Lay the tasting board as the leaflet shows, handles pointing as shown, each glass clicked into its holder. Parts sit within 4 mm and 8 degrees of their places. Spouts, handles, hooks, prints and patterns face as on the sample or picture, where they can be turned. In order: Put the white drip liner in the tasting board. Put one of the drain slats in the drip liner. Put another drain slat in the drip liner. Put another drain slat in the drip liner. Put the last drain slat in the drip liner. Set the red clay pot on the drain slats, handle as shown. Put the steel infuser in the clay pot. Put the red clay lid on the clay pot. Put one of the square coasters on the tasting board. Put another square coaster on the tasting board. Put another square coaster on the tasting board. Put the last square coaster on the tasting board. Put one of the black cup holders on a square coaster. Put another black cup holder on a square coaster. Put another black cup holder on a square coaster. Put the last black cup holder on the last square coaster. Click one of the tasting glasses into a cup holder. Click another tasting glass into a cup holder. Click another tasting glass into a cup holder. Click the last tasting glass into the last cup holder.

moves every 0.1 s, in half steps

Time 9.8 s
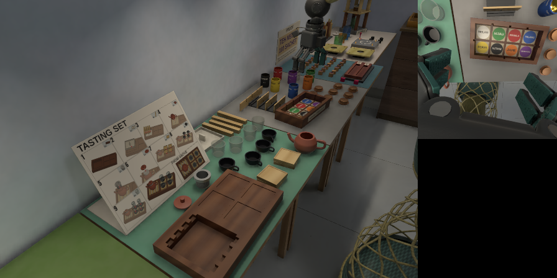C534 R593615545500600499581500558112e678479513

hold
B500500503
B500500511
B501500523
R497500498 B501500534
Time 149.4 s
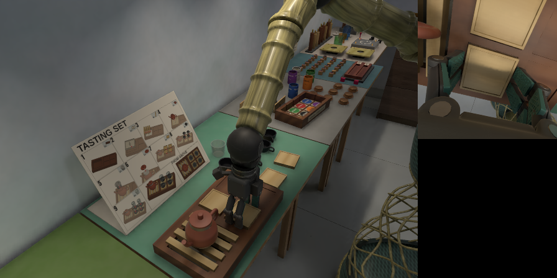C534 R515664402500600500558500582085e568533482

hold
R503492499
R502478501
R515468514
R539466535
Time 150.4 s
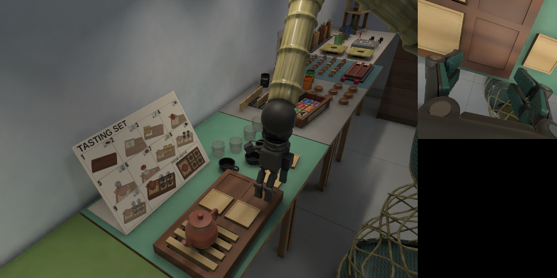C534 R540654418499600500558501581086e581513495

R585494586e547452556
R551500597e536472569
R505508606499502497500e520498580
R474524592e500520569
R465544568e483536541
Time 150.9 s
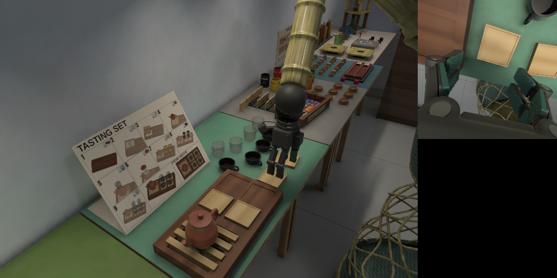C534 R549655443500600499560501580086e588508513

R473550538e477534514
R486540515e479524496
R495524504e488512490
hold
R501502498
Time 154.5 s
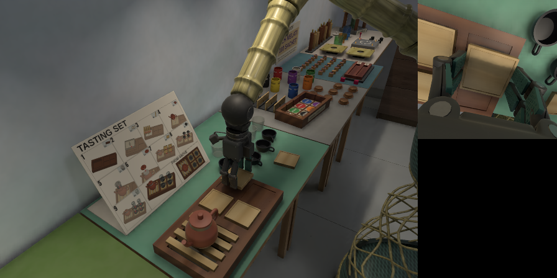C534 R514657435501600501558499581075e575526507

R479522503
R494516501
R498510499
hold
hold
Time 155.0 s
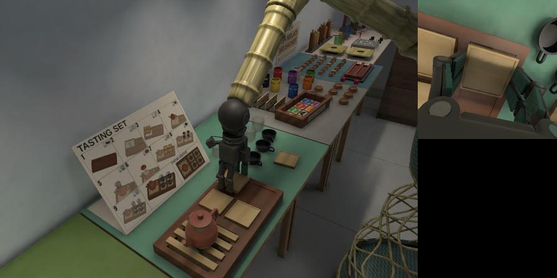C534 R511661435500600500558500581075e573529506

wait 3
R500502500
R500506500500498500500
R500508500e496510507
R500508500
R503508499
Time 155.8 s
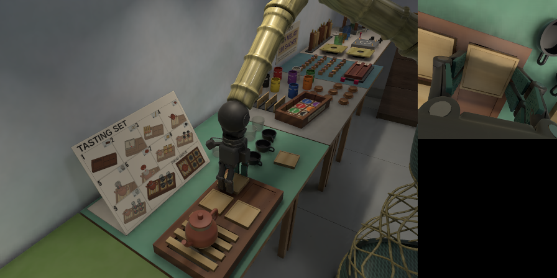C534 R511662435500600500557500582075e572530506

R501508498
R501506498
R500502500
hold
hold
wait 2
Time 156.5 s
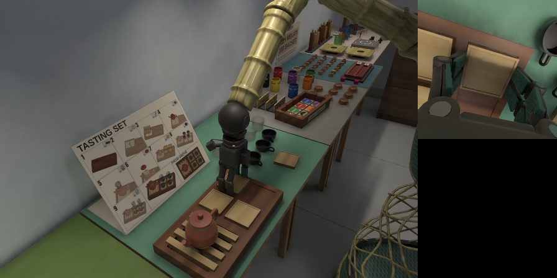C534 R511664435500600500557500582075e572531506

hold
hold
R500500500500500500510
R500500500500500500507
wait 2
R500496500
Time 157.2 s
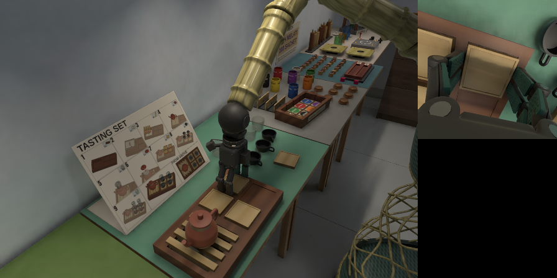C534 R511664435500600500557500582083e572531506

R500484500
R508472505
R532468523
R558472542500498500508e534458543
R575480558e542456556
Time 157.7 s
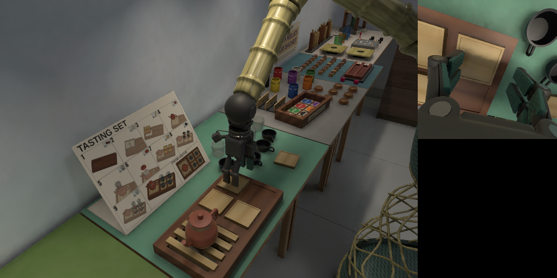C534 R517658440499600500557500582084e577524511

R586488565e547456556
R594494568499498497500e550456559
R596496572501496498500e551458557
R598498573501496498500e554462556
R596502572e553466554
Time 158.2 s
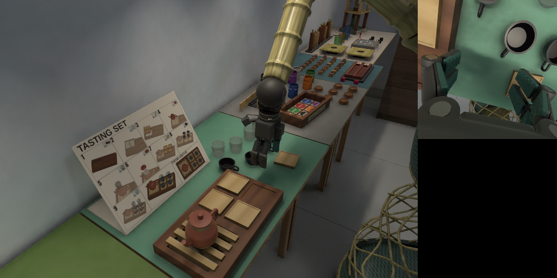C534 R542656458499600500555501584090e590512527

R593508570501498498500e551470547
R583514563501498498500
R566526550501498498500
R547534535501498498500
R524534518e490510501
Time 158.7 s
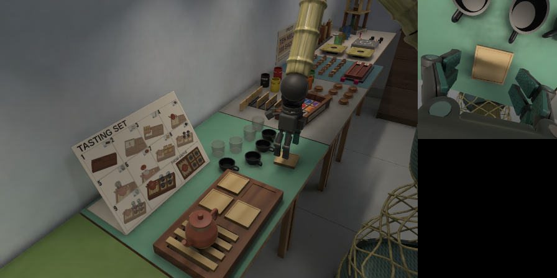C534 R561661473499600500553501585091e599506534

R508526505e485512497
R502514501e489508495
Re495502497
hold
hold
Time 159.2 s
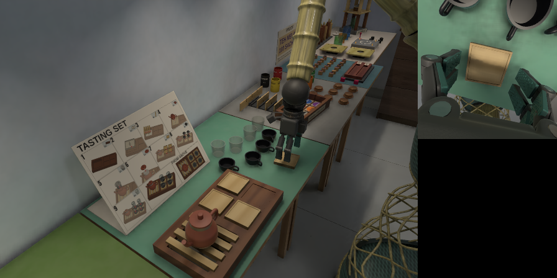C534 R562665474500600500553500585091e597508533

R500514500500492500500
R498528499500486500500
R498532499500490500500
R500528500500496500500
R502518501
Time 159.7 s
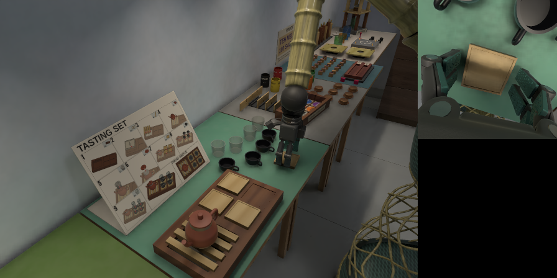C534 R562671474500600500547500588091e593512531

R500508500
R500504500
hold
R501500498
R501500498500500500481
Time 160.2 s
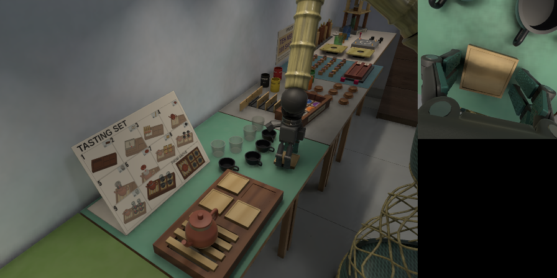C534 R562672474500600500547500588091e592512530

hold
hold
hold
hold
R500498500500500500494
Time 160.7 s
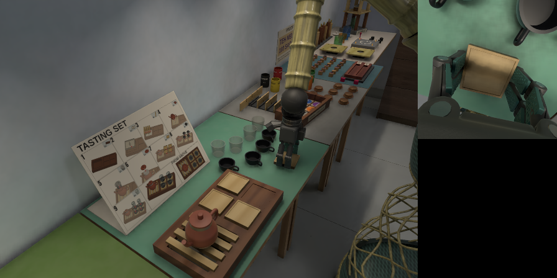C534 R562672474500600500547500588075e592512530

hold
hold
hold
R500486500
R499474494e516490515
R496464469e510488499
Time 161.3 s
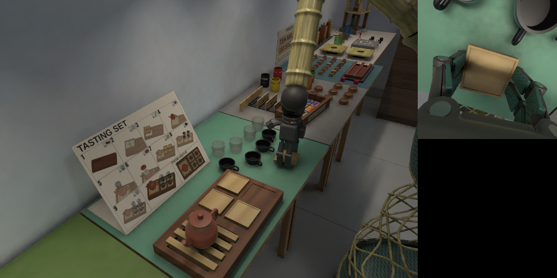C534 R562669474500600500547500588075e594511532

R490462439500502500500e499486473
R476466415500504500500e485490452
R464474405500506500500e473502442
R448480404500508500500e466512442
R437482407500508500500e465520444
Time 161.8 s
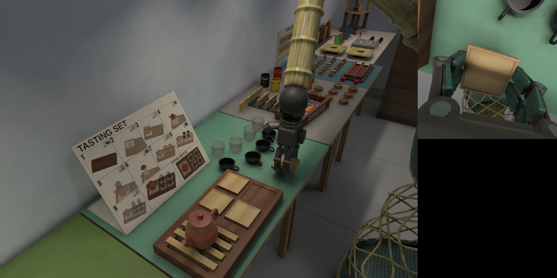C534 R556662455500600501550499586075e589510519

R426482409497508501500e464524448
R423484412497506501500e464528448
R423486417499506502500e464530448
R430492424499506502500e467530448
R443498434499504502500e471528453
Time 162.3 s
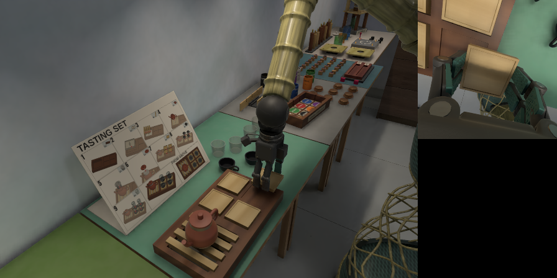C534 R535657430501600500557499582075e579517505

R458506447499502502500e477526459
R476514470499502502500e484518473
R489516488e490512486
R497512498e494506494
R500508500e498504496
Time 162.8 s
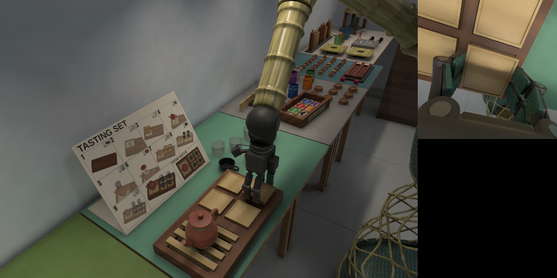C534 R529660422500600500558500582075e575522498

Re498502499
hold
hold
hold
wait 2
R500504500
